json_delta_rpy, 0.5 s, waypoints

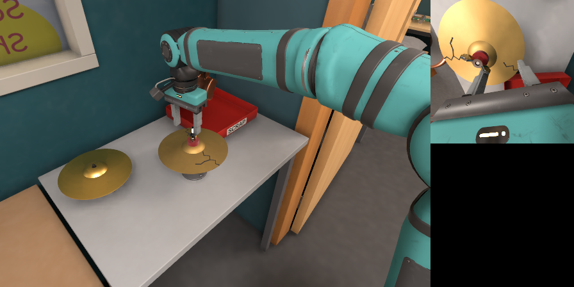R 670 -274 142, 0 1 -100, 99 -14 0, 64. Camera 329 241 587, 33 -69 -64, -89 -45 2

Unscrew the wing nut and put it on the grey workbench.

{"arm": {"position": {"x": 8.8, "y": 37.9, "z": 0.0}, "rotation": {"roll": -0.5, "pitch": 0.3, "yaw": -22.4}}}
